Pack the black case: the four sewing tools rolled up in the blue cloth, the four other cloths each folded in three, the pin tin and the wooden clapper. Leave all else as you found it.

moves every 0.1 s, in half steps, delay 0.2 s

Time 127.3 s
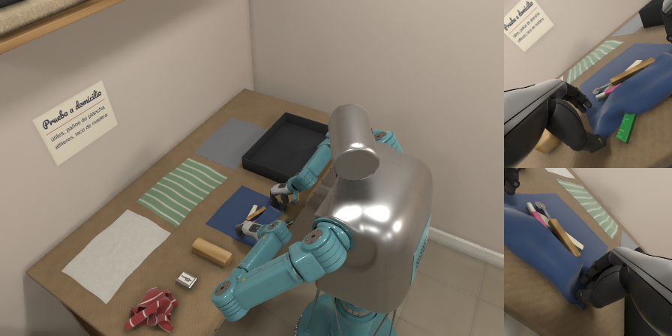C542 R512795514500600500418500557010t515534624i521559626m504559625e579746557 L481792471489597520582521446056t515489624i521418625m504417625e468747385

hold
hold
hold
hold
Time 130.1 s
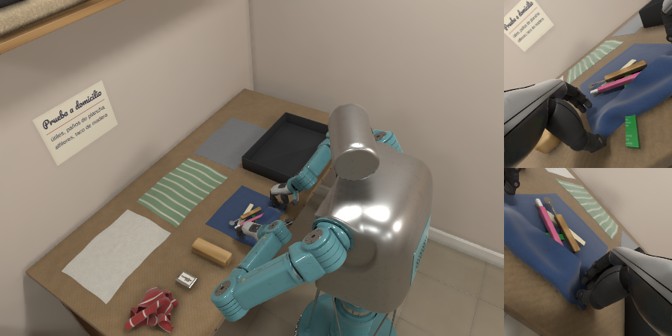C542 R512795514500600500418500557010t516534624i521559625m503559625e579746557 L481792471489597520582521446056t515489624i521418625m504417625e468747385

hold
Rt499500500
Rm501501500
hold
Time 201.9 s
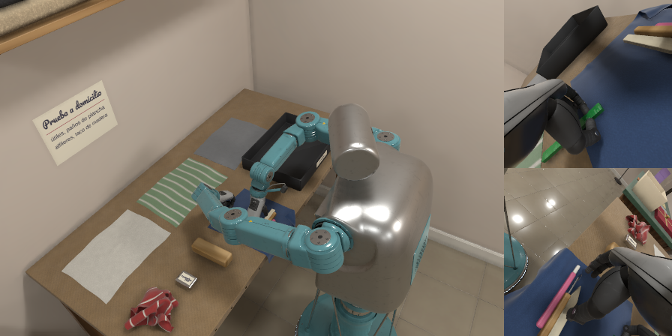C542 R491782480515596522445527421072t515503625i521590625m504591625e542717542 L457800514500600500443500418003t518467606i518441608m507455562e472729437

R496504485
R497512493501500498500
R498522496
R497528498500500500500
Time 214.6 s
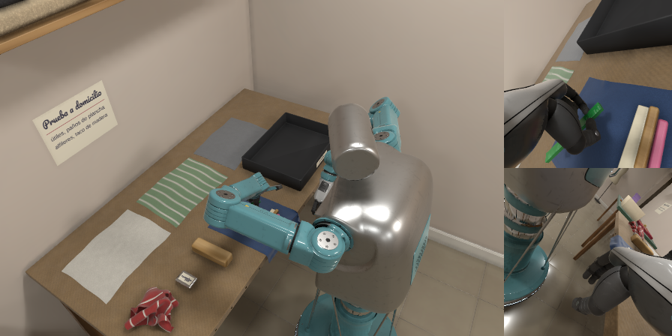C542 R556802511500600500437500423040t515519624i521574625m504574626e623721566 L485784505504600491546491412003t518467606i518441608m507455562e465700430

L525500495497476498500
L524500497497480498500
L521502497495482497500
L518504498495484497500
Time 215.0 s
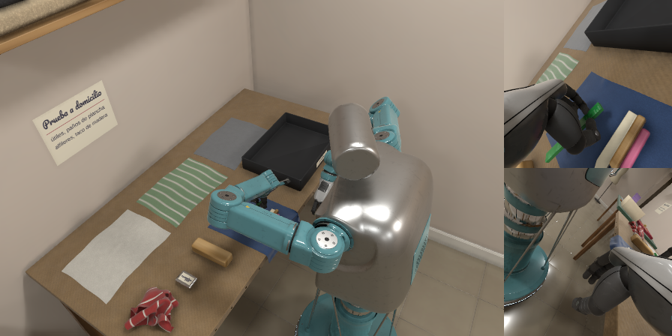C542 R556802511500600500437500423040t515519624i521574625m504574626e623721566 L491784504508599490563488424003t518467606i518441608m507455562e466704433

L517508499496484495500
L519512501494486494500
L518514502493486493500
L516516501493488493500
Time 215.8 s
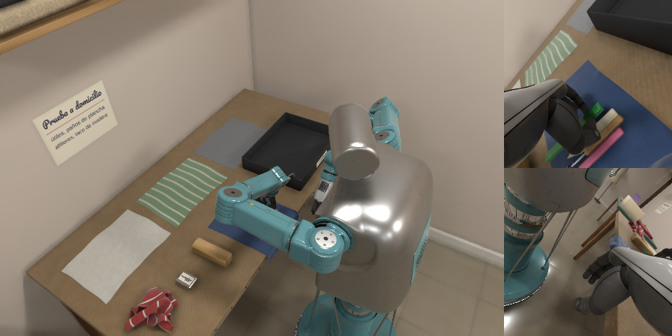C542 R556802511500600500437500423040t515519624i521574625m504574626e623721566 L499788503518597485577477441003t518467606i518441608m507455562e471708439

L504506501498496496500
hold
L501500498500498500500
L500500500
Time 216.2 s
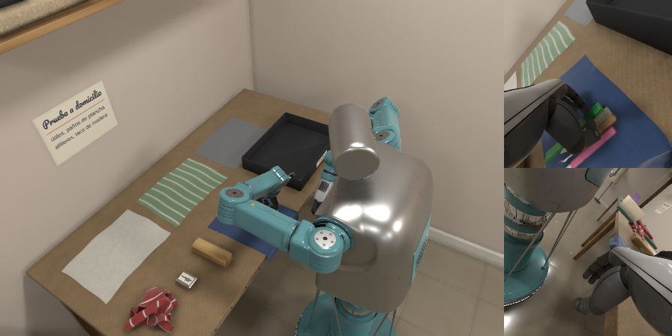C542 R556802511500600500437500423040t515519624i521574625m504574626e623721566 L502790504522596484579472445003t518467606i518441608m507455562e472711441

L500500500
L500504500
L500508500e501498503
L500514500
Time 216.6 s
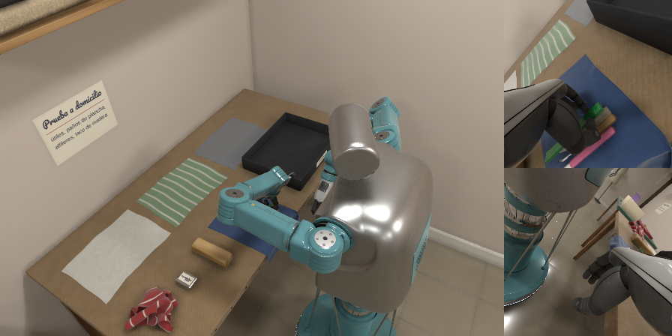C542 R556802511500600500437500423040t515519624i521574625m504574626e623721566 L502790504523596484579472446003t518467606i518441608m507455562e472711441

L501516498500502500500
L501516498
L501516498
L500514500
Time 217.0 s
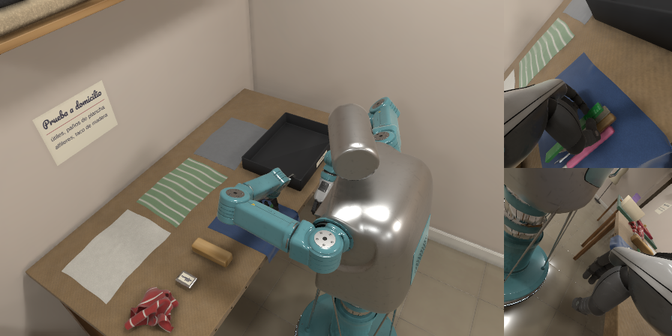C542 R556802511500600500437500423040t515519624i521574625m504574626e623721566 L502793504523596484579472445003t518467606i518441608m507455562e472711441

L500512500
Lt500498499i501504498
Lt500501500i500500501
Li500499500
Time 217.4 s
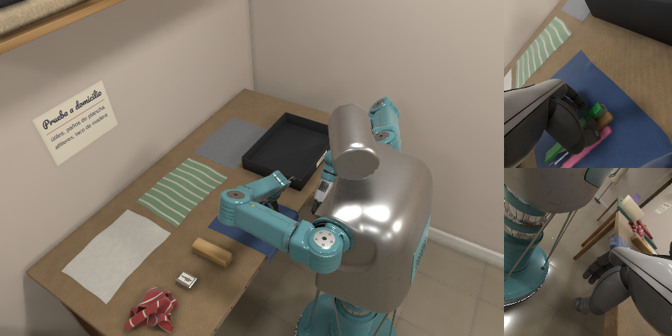C542 R556802511500600500437500423040t515519624i521574625m504574626e623721566 L502796503523596484579472445003t518467606i518441608m507455562e472713442

Lt500502500i500498499
Lt500502500i500498499
Lt500504500i500497499
hold
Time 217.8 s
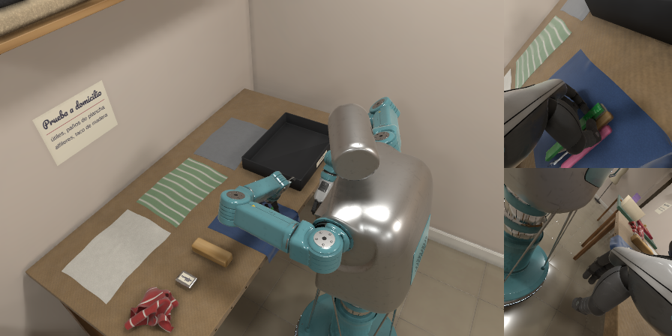C542 R556802511500600500437500423040t515519624i521574625m504574626e623721566 L502796503523596484579472445006t518468606i518439609m507455562e472714442

Lt499501500i499497500m500501505
Lm500501506
Lm500499507
Lm500500506
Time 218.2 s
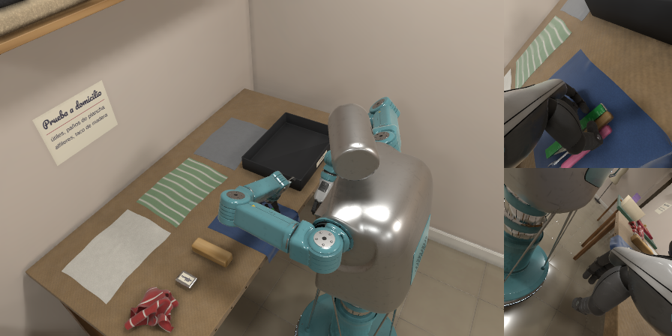C542 R556802511500600500437500423040t515519624i521574625m504574626e623721566 L502796503523596484579472445011t518472606i518436608m507456564e472714442

Lm500500505
hold
Lm500500502
hold
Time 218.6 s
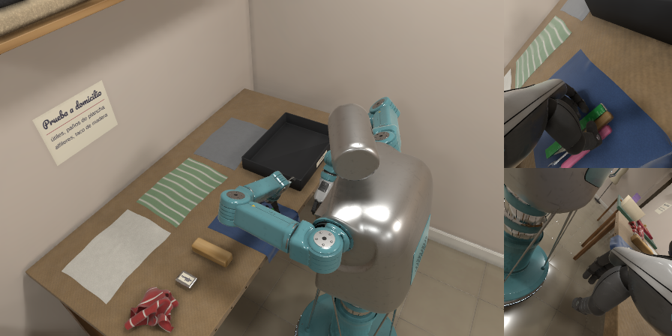C542 R556802511500600500437500423040t515519624i521574625m504574626e623721566 L502796503523596484579472445011t517471606i517435608m507456572e472714442

hold
L500490500t500502500i500498499
L500478500t500503500
L500470500t500504500i500496499
L500466500i500498500
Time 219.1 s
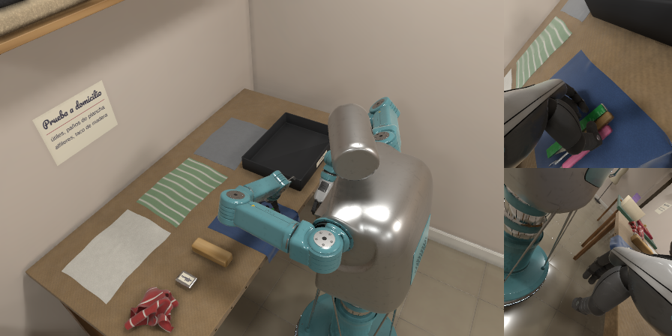C542 R556802511500600500437500423040t515519624i521574625m504574626e623721566 L502795503523596484579472445012t517472606i517434608m507456574e472713442

L500468500t499504500i499496500
L498472499e498476496
L493476496502500501500t499504500i499496500
L489480488502500504500
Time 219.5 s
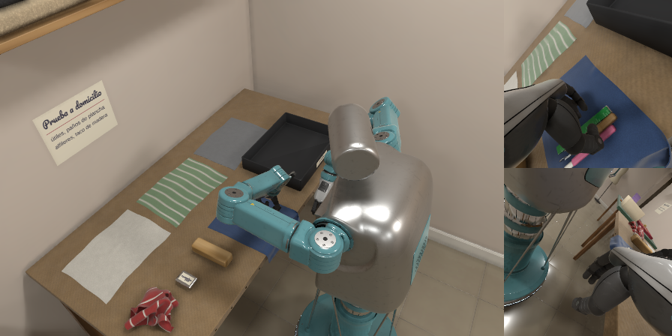C542 R556802511500600500437500423040t515519624i521574625m504574626e623721566 L502788503523596484579472445019t517477606i517430607m507456574e471710441

L478482476504500508500t500504500i500496500
L467484466506500509500
L458486458508500510500t500504501i500496500
L453486455508500513500i499497500
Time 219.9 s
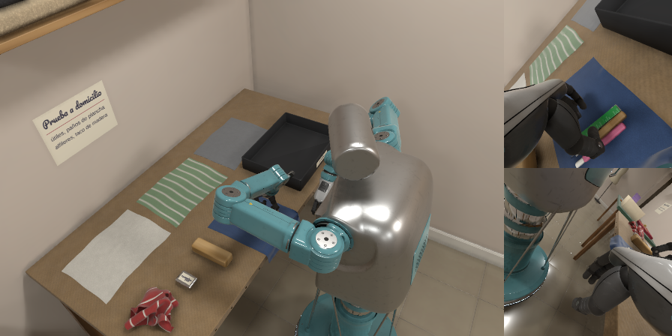C542 R556802511500600500437500423040t515519624i521574625m504574626e623721566 L498784500519597487580477444025t516481606i516425607m507456574e469705438

L451488451509500516500t499504503i499496503e474478445
L451488451509500516500t499502502i499498502e477478444
L453490452510498514500t499504504i499497505e480486443
L458492455508498513500t500503504e484490448
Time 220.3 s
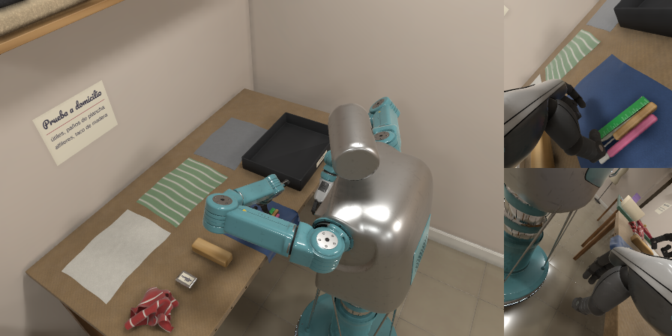C542 R556802511500600500437500423040t515519624i521574625m504574626e623721566 L488781490509599493581489443032t516485608i516420609m507456574e463702427

L466494465505500511500t500504506i500496506
L474494473504500508500
L486496486
hold
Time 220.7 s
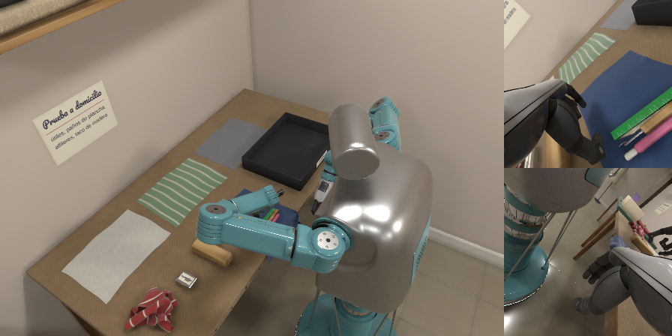C542 R556802511500600500437500423040t515519624i521574625m504574626e623721566 L479779482501600499582499443038t515490614i515416615m507456574e460699416

hold
hold
Lt500501500i500499501m500500501
Lt500505504i501494505m499499512
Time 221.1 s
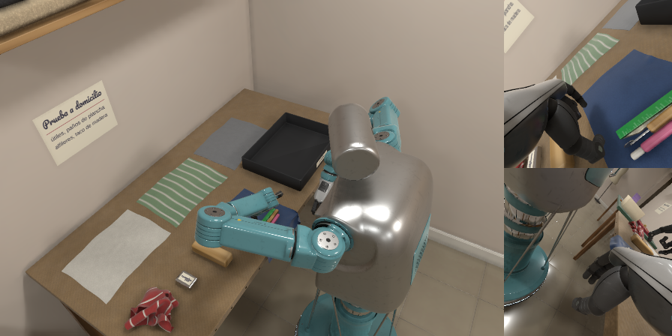C542 R556802511500600500437500423040t515519624i521574625m504574626e623721566 L478779481500600500582500443039t515490616i515415617m507456574e459699413

Lt501512508i503486508m498491532
Lt498517507i505484506m498462546
Lt500515503i505488502m498441536
Li503494500m500449516
Lt501504499m500475501
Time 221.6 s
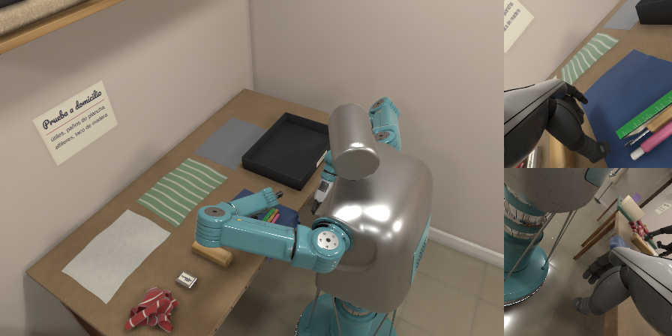C542 R556802511500600500437500423040t515519624i521574625m504574626e623721566 L478779481500600500582500443065t516503623i518400624m504445609e459699413

Lm500491499
hold
hold
B497500500
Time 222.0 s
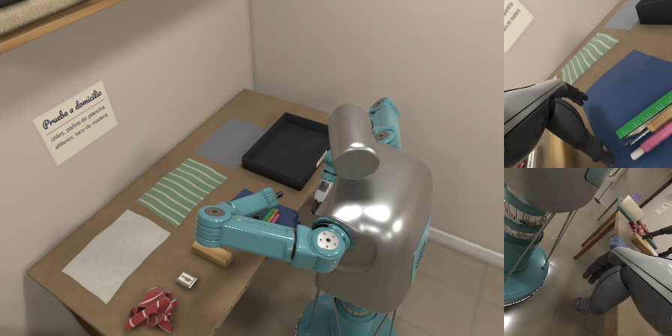C542 R556802511500600500437500423040t515519624i521574625m504574626e623721566 L478779481500600500582500443096t516512623i521395624m504396625e459699413

B485500500
B469500500
B456500500
B450501499
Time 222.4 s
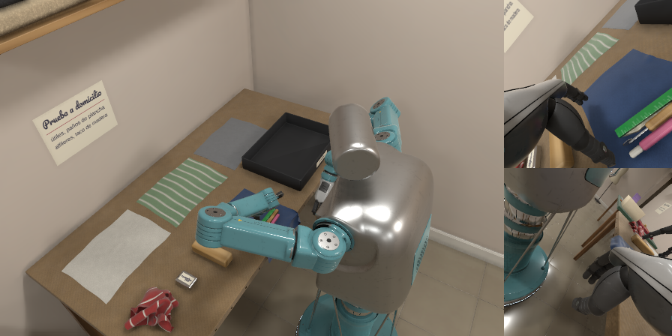C542 R558802510500600500437500423040t515519624i521574625m504574626e625721565 L479779480500600500582500443096t516512623i521395624m504394625e461699412

B452501499
B460500500
B475500500
hold
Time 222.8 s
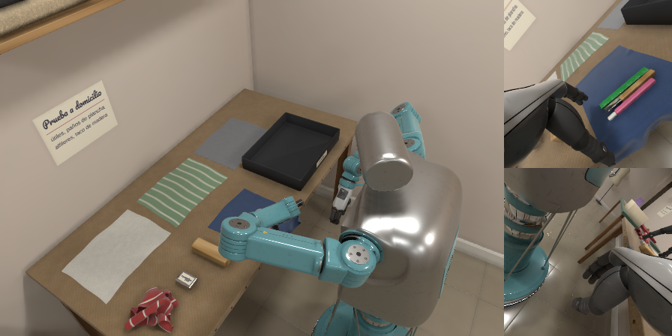C542 R575802498500600500436500423040t515519624i521574625m504574626e642721553 L497779468500600500582500443096t516512623i521395624m504394625e478699401

hold
hold
hold
hold
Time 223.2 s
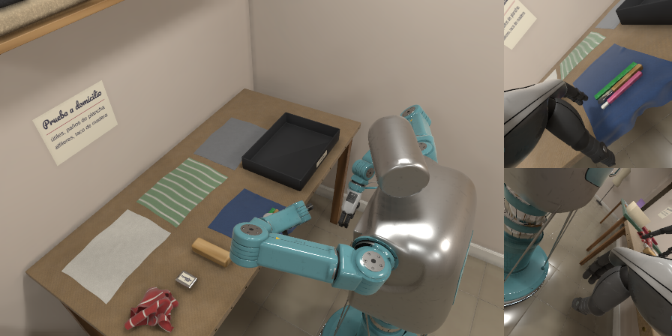C542 R580802494500600500436500423040t515519624i521574625m504574626e647721549 L502779464500600500582500443096t516512623i521395625m504394625e483699397

hold
hold
hold
hold
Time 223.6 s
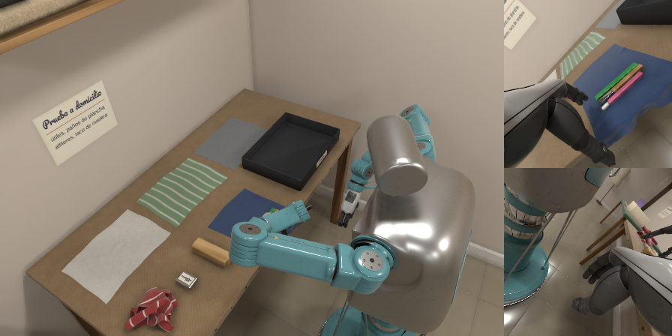C542 R580802494500600500436500423040t515519624i521574625m504574626e647721549 L502779465500600500582500443096t516512623i521395625m504394625e483699397

hold
hold
R490498501498508503500t500499500i500502500m500502500 L502504497502500504500t499499501i501500500m500501500
R482498502494516506500t500498500 L507506493504500508500t499498501i500501501m500502500
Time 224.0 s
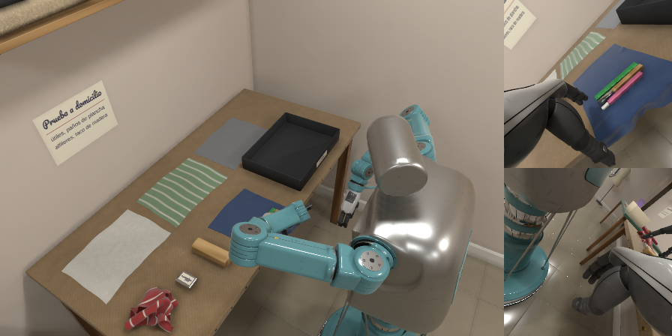C542 R580802494500600500436500423040t515519624i521574625m504574626e647721549 L502779465500600500582500443096t516512623i521395625m504394625e483699397

R474498502493522507500t500498500i500502500m500502500 L509510489506500509500
R472498503493524507500t500498500i500502500m500502500 L511512488507500512500i500502500m500503500
R467496502492526509500t500498500i500502500m500502500 L512514486508500513500t500498501i500503501m500501500
R465496503491530511500t500498500i500502500 L513512487510500514500t500493502i500506502m500503501
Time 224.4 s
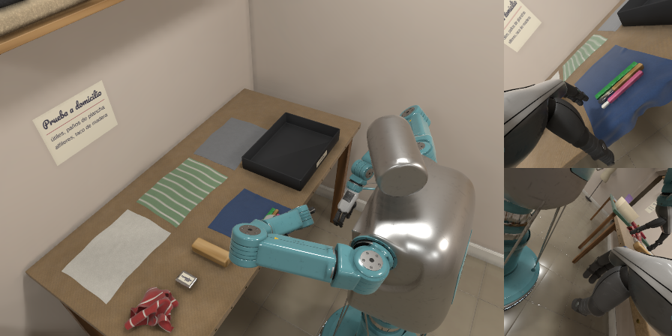C542 R576801494496600496428494431044t515518624i521576625m504576626e647722549 L503780463495600503582506443096t515511623i521397625m504396625e483701398

R463496502491532513500t500497500i500502500m500502499 L513514484510500514500t500497501i500501500m500502500
R463496502493532514500i500502500 L513514484512500515500t500497501i500503500
R460496502493534514500t500497500i500502500m500503500 L512516486511500517500t500500499i500499499e506526523
R460496502493536514500i500502500 L513516487511500517500t500499500
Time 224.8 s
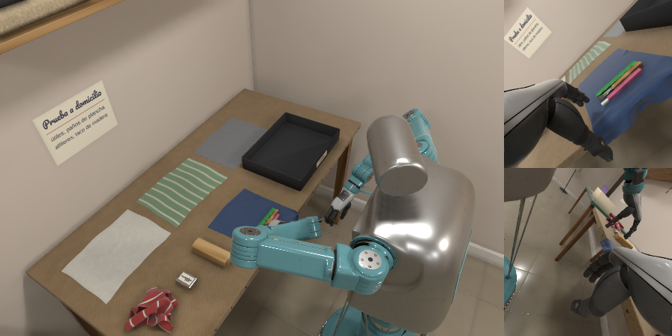C542 R568800495486599492416484449048t515515624i521579625m504578625e648725548 L505783460485598511581519444091t515506625i521401626m504399626e483706400

R460496502493536517500t501498500i500502500m500502500 L512518489511500517500t500495501i500503501m500503500
R461496501495534518500t501498500i500502500m500502500 L509518489511500517500t500498500i500502500m500504500
R463498502496534517500t500498500i500502500m500502500 L506518492511500517500t500498500i500502500m500501500
R465498503498534518500t500498500i500502500m500502500 L504518493511500517500t500502499i500499499m500502500e507546507
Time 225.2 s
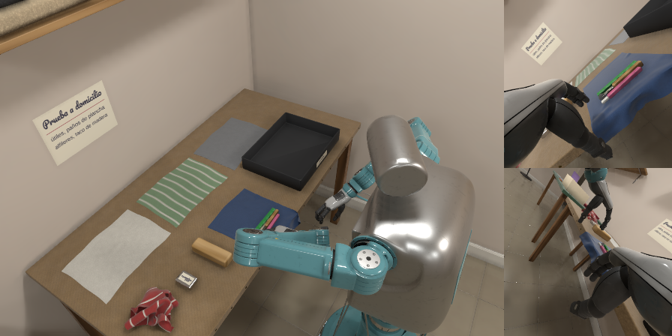C542 R559799495473596492408472472053t515513624i521581625m504581625e649733545 L507786458473594519578533446087t515503625i521403626m504400625e484712404

R467498502499532519500t500498500i500502500m500502500 L503518495512500515500t500501500i500499500e508552498
R469500499499530519500t500498500i500502500m500502500 L501520496511500517500t500496500i500503500m500503500e509556494
R471502500501528517500t500497500i500502500m500502500 L499524497512500518500t500501500i500501500m500501500e512560493
R473502501501528517500i500502500m500502500 L498526499514500519500t500497500i500503500m500501500e514562493
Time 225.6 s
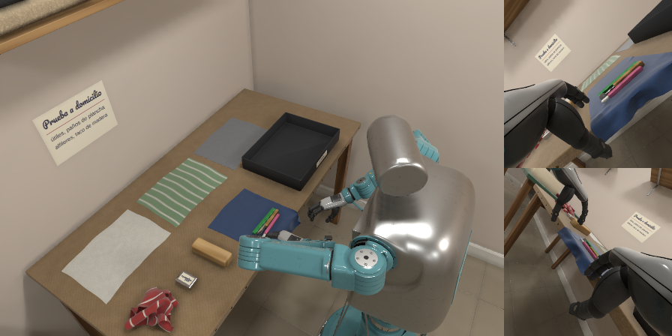C542 R551799496460592498408460495058t515510624i521583625m504584625e650744540 L507790457462589527573546450086t515504625i521403626m504403625e486722406

R476502501502528518500t500498500i500502500m500502500 L497526501513500520500t500500499i500501500m500502500e518562488
R476504501504528519500t500498500i500502500m500502500 L497528501513500520500t500499500m500501500e520570470
R476506501506528521500t500498500i500502500m500502500 L498528499514500519500t500495500i500504500m500503500e521570461
R474508500506530521500t500498500i500502500m500502500 L497526498512500518500t499500500i500499500m500501500e522562467
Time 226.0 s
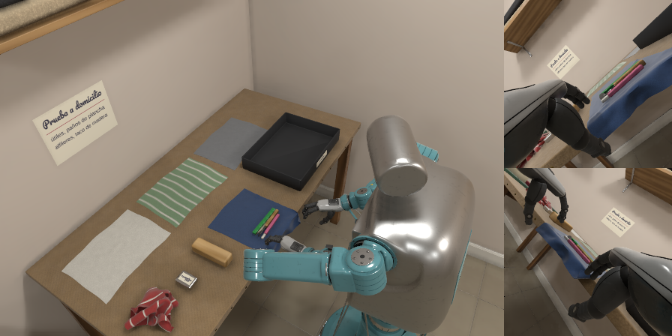C542 R545799496450586508415449513063t515508624i521586625m504586625e650756532 L507795457450580534565560454080t515501625i521406626m504405625e489735404

R477508499506530521500t500498500i500502500m500502500 L497524501511500517500t500496500i500501500m500502500e521550476
R477508499507528519500t500497500i500502500m500502500 L497522501512500515500t500500499m500502500e519542482
R478508500508524517500t500498500i500502500 L500518500509500511500t500498500i500502500m500501500e518530488
R479508498508524517500t500498500i500502500m500502500 L500514500506500509500t500501500m500501500e514522490
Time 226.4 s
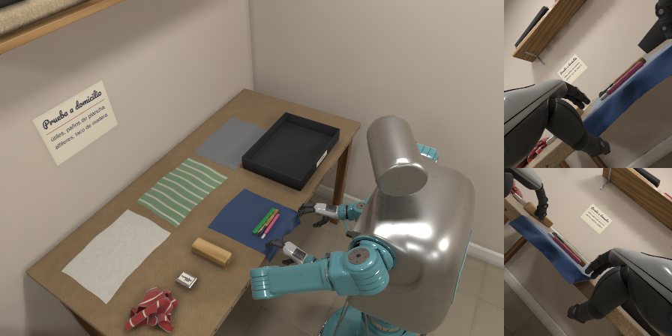C542 R539800497441577523428436528068t515506624i521588625m504588625e648767519 L506800457441570541557572460076t515498625i521407626m504407625e493748397

R482506498509522516500i500502500
R484506499508518513500t500498500i500502500m500502500
R486504500506514509500t500498500
R488504499504512508500
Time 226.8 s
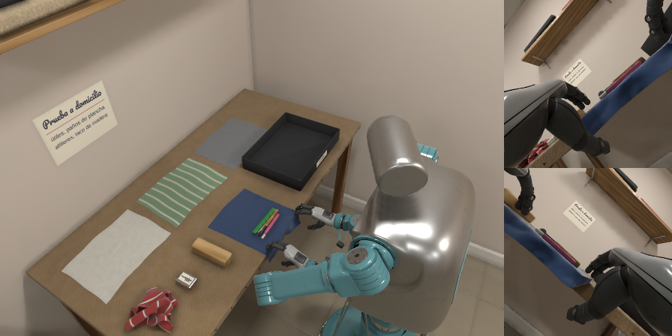C542 R535801497437568537441427535072t515504624i521590625m504590625e644775508 L506802457437565543553576463075t515498625i521408626m504408625e496753395

hold
hold
hold
R494502501502500501500 L496502502501500503500t500498500m500501500
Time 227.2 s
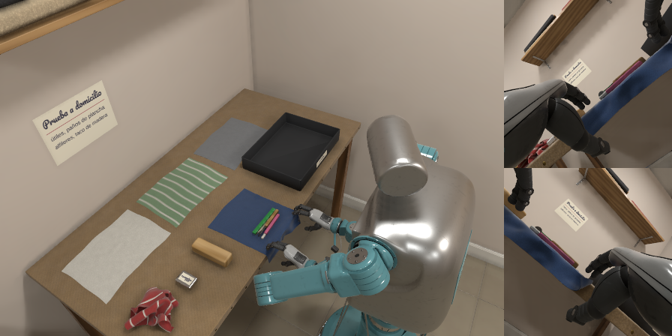C542 R533802498437564544447423536074t515502624i521591625m504591625e640778503 L506802458437565543553576463075t515498625i521408626m504408625e496753395

R488504499502500504500t500501500 L492504504502500504500t500494500i500503500m500502500e504508491
R484504499502500504500i500499500m500499500 L490506508504500505500t500499500i501500500m500501500e506512487
R482504498502500504500i499500500m501500500 L489506509504500505500t500496500i500503500m500503500e506512487
R481504499504500505500t500504500i500497500m500498500 L488504511504500505500t500501500i500501500m500501500e504510491
R482506502504500505500t500502500i500498500 L486504510504500505500m500501500e504508491
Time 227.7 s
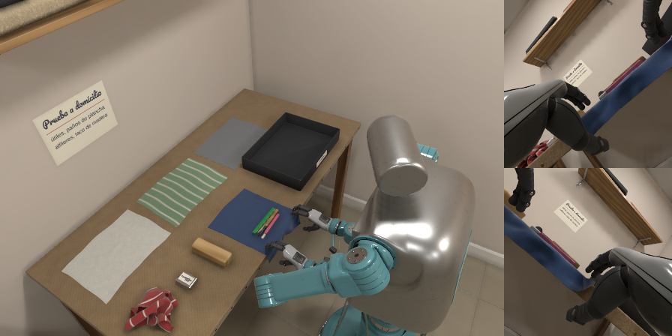C542 R531802498436562544449422535074t515503624i521591625m504591625e639779502 L504802458436563544552578465070t515495625i521410626m504409625e497754394

R481504504502500504500t500503500i500498500 L486504510e504506491
R482502505t500501500 L486502510i500499500e502506489
R484502509t500499500 L486502510t500496500i500502500m500502500e501504491
R484500509t500501500 L486500510502500501500t500499500i500501500m500501500e501502491
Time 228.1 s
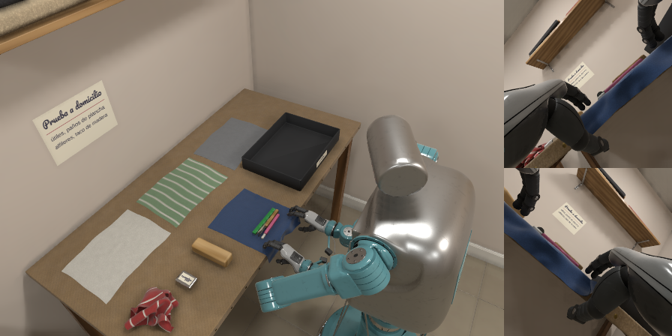C542 R527803498434559546451419533069t515505624i521589625m504589625e635780501 L501803461434559545549581467070t515495625i521411626m504411625e498756392

R483498511t500499500m500499500 L486498510t500497500i500501500m500501500e499502490
R486498510t500501500m501500500 L484498509t500501500i500499500e499502490
R489498509i500499500m500499500 L487498508i500501500e499502490
R491496506t500502500i500498500m500497500 L491496506t500499500i500502500m500502500e501502488
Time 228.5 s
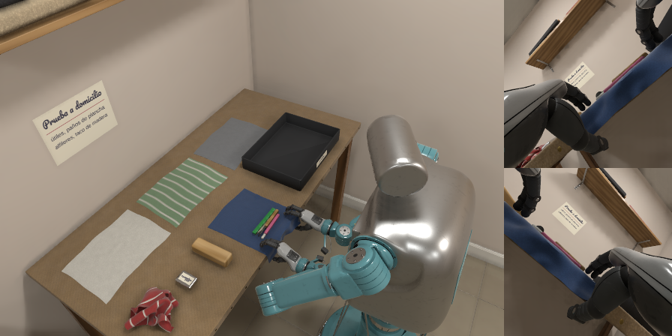C542 R524803500434559546451419533068t515505624i521589625m504589625e632780502 L498803463433559546548581467067t515494625i521412626m504412625e498757390

R496496502t500503500m500499500 L498496503t500497500i500501500m500501500e502504487
R501494498t500502500i500498500m500498500 L500494500t500493500i500503500m500502500e502506487
R505494496t500502500 L504494498t500498500m500503500e503506485
R505494496t500505500i500496500m500497500 L505494496t500498500m500502500e504506486
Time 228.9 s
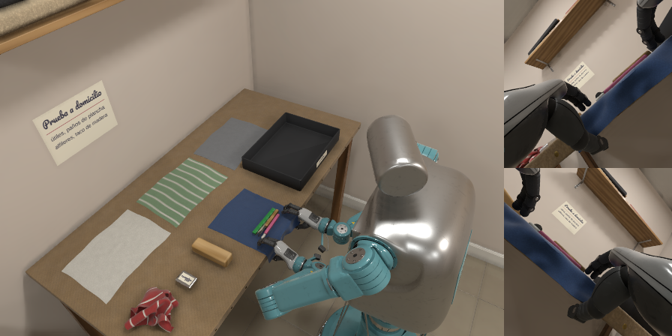C542 R522803501434559546451419533065t515507624i521587625m504587625e631780502 L496803464433559546549581467065t515493625i521413626m504413625e499757388

R508494496t500503500m500496500 L509494494m500502500e506506484
R510496492t500504500m500498500 L510496492i500501500e506508484
R513496492t500501500i500498500m500498500 L513498492t500495500i500504500m500502500e507510486
R513496492t500502500m500499500 L513496492t500496500m500505500e507510486
